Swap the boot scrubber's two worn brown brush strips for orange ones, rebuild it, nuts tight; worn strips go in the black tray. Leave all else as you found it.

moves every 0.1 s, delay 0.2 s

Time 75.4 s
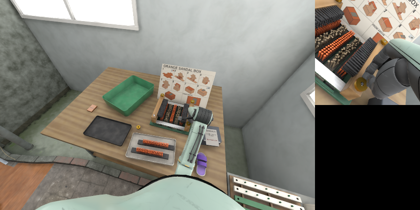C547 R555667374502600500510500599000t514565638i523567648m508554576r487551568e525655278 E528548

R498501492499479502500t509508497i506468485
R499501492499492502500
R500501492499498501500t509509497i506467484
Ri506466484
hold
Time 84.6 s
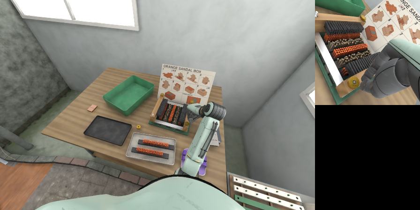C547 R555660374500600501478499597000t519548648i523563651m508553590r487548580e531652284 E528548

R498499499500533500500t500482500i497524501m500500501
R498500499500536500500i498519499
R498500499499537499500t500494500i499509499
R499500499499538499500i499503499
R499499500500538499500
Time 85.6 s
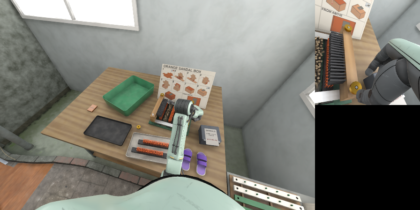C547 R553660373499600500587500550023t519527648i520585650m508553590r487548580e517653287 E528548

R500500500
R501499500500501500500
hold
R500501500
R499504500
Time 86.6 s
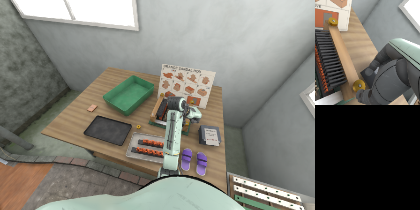C547 R552664373500600500594500535023t519527648i520585650m508553590r487548580e515654286 E528548

R498507500
hold
R500500500
hold
Rt500501500i500499500
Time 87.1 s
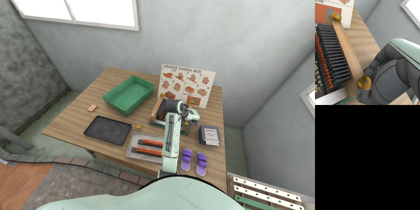C547 R551667373500600500594500535023t519527648i520585650m508553590r487548580e515654285 E528548

Rt500504500i500496500
R500501500t500505500i500495500
Ri500495500
Rt500504500i501495500
Rt500503500i501495500
Rt500498500i501494500
Rt501510498i502488497m500500499r500500499
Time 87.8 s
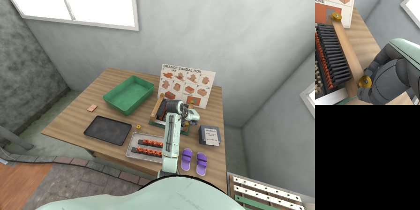C547 R551668373500600500594500535015t519532649i520579650m508553590r487548580e515654285 E528548

Rt502527492i504473490m500500496r500500497
Rt505542483i507461481r500500496
Rt505543481i508460479m500500496
R499499500500496500500t505544481i508458479m500500496r500500497
R500499500500490500500i509457478m500500496r500500497
R500499501500483500500m500500496r500500497
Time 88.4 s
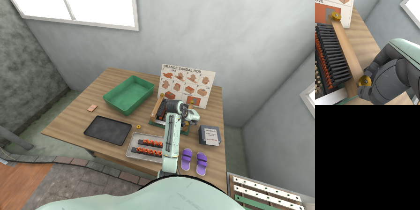C547 R551668372500600500593500537011t520535648i521577650m508553585r487548575e515655284 E528548

R499499502500478501500m500500496r500501497
R499500503500473501500r500501497
R498500504501468501500t505541482m500500497r500501497
R495499506501465502500m500500497r500501497
R492498507501464502500t511535483i509458478m500501497
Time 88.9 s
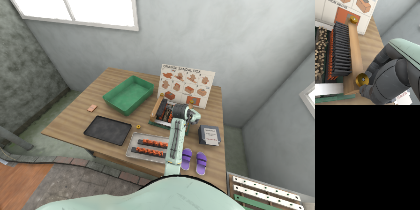C547 R552668372501600499570500571000t514544646i521573650m508553579r487549570e516657278 E528548

R488497506501465502500t510522489i508464480r500501498
R486497504501465502500t508516492r500502499
R487497504501465502500t508517492i507466481m500500499
R488497504501464502500t509518491i507466481
R491498502500471501500t510519491
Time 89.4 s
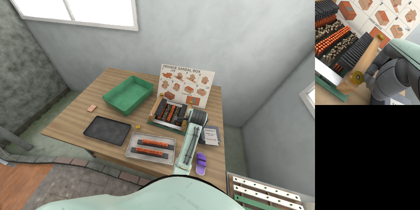C547 R553668372501600499521501598000t514561640i523562647m508554576r487551568e520657276 E528548

R494499498500485501500t506481509i499507502m500499503r500499502
R496499495t507485509m500499514r500496512
Rt507488508
Rt505495504r500498509
R497502499t506499501i501495499
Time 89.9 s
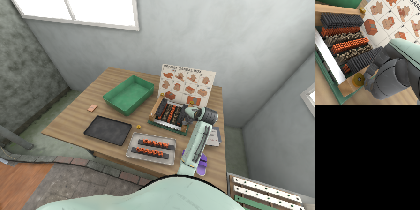C547 R552667373501600500488500599000t514553646i522570650m508552584r487549574e526655279 E528548

R499500500500500500500t508516494i504478492m500500498r500501498
Rt510530484i507465482m500499496r500500496
Rt510536479i508461477
Rt508529483i507464479m500500496r500500496
Rm500500496r500500497
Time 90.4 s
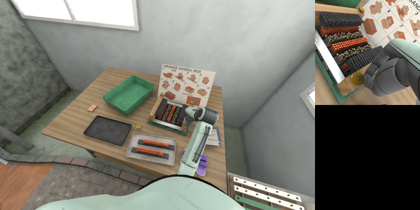C547 R552667373501600500489500599000t515561643i523565648m508552586r487548576e526655278 E528548

R497499498r500500497
R497494498t506485506i499507502m500499500r500500499
R497487498t505488505m500499505r500500506
R497483498t506489504i500503501m500499504r500500506
R499483499t504495501m500500501r500501502
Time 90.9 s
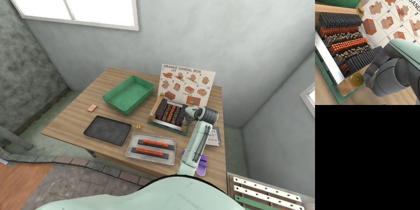C547 R552665373501600500488500599000t515555646i522569650m508552585r487548574e527655280 E528548

R500490500t502509496i502488496m500500497r500501498
R501496501t504525488i505473488m500500496r500500496
R501499500t505536481i507464480m500500496r500500497
Rt505528486i507473486m500500496r500500497
R499500500t504519491i505480491m500500496r500500497
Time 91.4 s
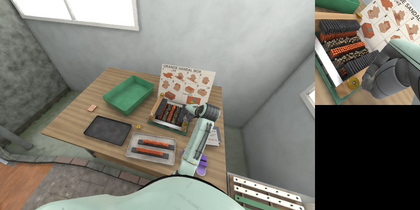C547 R552660373501600500488500599000t518554645i522565649m508552584r487549575e528654282 E528548

R499500500500502500500t504514493i504484493r500500497
R500499500500508500500t502502497i500494497m500500501r500500501
R500498499500516500500t501476504i491520504m500500506r500500505
R499499499500525500500t502463506i493531506r500499507
R498499499500532500500t502464506i495531506m500500507r500500506
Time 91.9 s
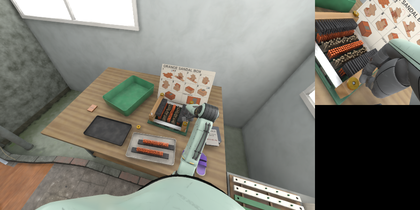C547 R552659373500600500501500600000t513559641i526558645m508552583r487549574e526654281 E528548

R498500499500535500500t502478503i497518503
R498500500500536499500t501493501i499504500
R498500500500536499500t502499501
R499500499500535500500t501501501i499498499
R499500499499535500500t501502501
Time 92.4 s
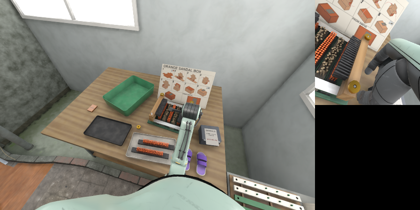C547 R551659373500600500556500583026t518525647i521587651m508552589r487549579e520656280 E528548

R499500500499532500500
R498500500500525500500i499500500
R499500500500516499500
R500500500499508499500
R500500500
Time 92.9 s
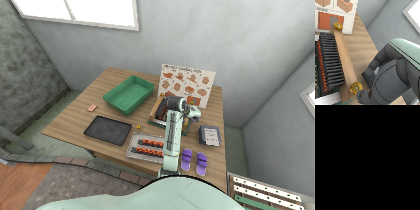C547 R551659372500600501593500537024t519527648i520586651m508552589r487549579e515653287 E528548

Rt501501500
hold
R500501500
R498506500
R497510499
R496512499
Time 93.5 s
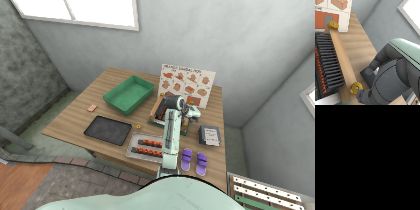C547 R550660372500600500594500535023t519527648i520586651m508552589r487549579e515653288 E528548

R496513499500500501500
R497512499
R497509500
R498505500
hold
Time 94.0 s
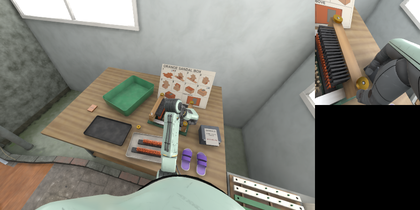C547 R549666372500600500594501535023t519527648i520586651m508552589r487549579e514654285 E528548

hold
R500500500500500499500t500499501i500498500
R499501500501500497500t500502501i500494500
R498501500502500495500t500504500i500493500
Rt500506500i500493500
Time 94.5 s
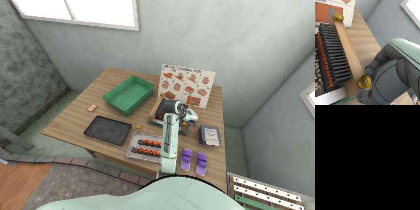C547 R548667372500600500594500535023t519527648i520586651m508552589r487549579e513655284 E528548

Rt500506500i501493500
R500500500i500498500
Rt500505500
R499500500500498500500t501507498i502489497
R500501500500492500500t502519494i504476493m500500497r500500497
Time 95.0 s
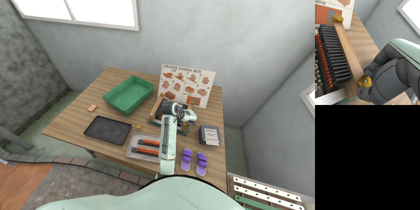C547 R548668372504600501594495535014t520533649i520579651m508552589r487549579e512655282 E528548

R500501500500487500500t503529489i506465486m500499496
R499500500500490500500t503532488i507463485r500500496
Rm500500496r500500497
Rm500500496r500500497
Rm500500496r500500497
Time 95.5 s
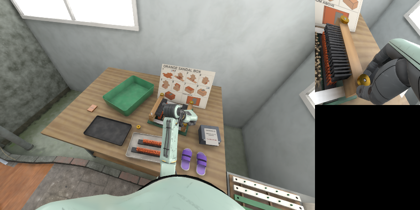C547 R548668371505600502588495546011t522535648i523579651m508552586r487549576e513657280 E528548

Rt503523492i505473490
Rt501508498i502491498m500500501r500500501
R498500504t500499500i500501500m500500502
hold
Rt501499500m500500501
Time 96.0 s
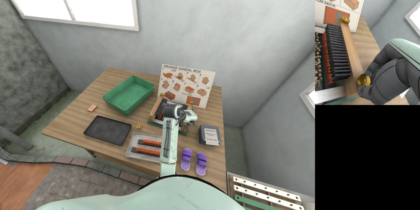C547 R548668371505600502588495547010t519536648i520577651m508552582r487549573e513657279 E528548

Rt501499500i500499500
Rt501497500i500501499
Rt500493500i499506499m500500502r500500502
R500500501i499505498m500500503r500500503
Rt500497500r500500504
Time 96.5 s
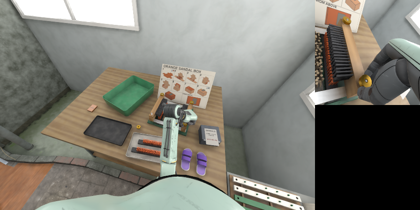C547 R548668372505600502588495548017t519531648i520582651m508552584r487549575e513656279 E528548

Ri500500499m500500503
Ri500499500r500500502
R500499500500499500500m499501502
R500499500500493500500m499501502
R500500500500486500500
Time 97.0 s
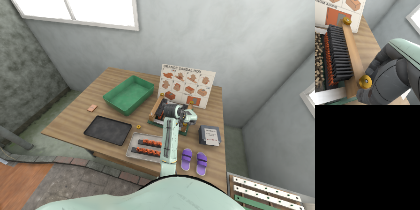C547 R548668372504600502588495548021t519528648i520585649m508551588r487549579e513656279 E528548

R500500499501484500500
R500500499501484500500
R500499500500483500500i500499500
R500500500500484500500
R500500500500490501500
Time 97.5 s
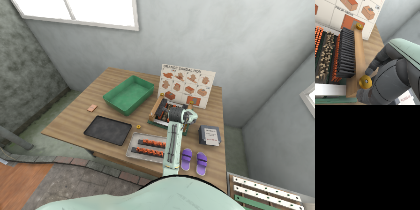C547 R548667372504600503569495572021t519528648i520585650m508552589r487549579e515658274 E528548

hold
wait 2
Rt500502500i500498500
Rt500504500i500496500
hold
Rt500503500i500496500
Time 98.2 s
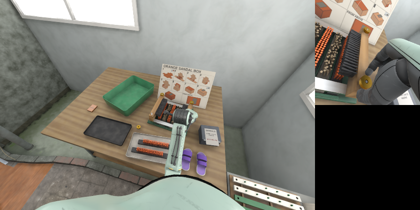C547 R548667372503600504563495578021t519529648i520585650m508552589r487549579e515658273 E528548

Rt500503500i500496500
Ri500496500
Rt500500501i500496500
Ri500499500
Rt501511497i502489497m500500498r500500499
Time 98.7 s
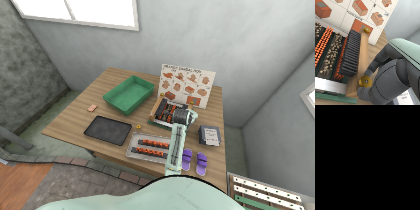C547 R548667372503600504563495578014t520533648i520579650m508552589r487549579e515658273 E528548

Rt502518495i503483495m500500496r500500496
Rt501514496i502487496
Rt501514496i502486496m500500496r500500496
Rt501515496i502485496m500500496r500500497
Rr500500497
Rt502516496i502484496m500500496r500500497
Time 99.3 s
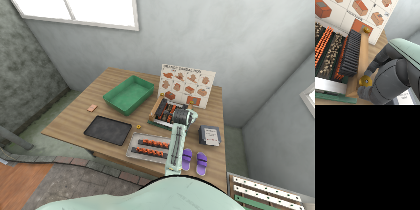C547 R548667372503600504563495578011t520534648i521577650m508552585r487549575e515658273 E528548

R500500500500497500500t502517495i502483495m500500496r500501497
R500500500500492500500t502518495r500501497
R500500500500491500500i503482494m500500497r500501497
Rt501519494m500501497r500501497
Rt501520494i503481494
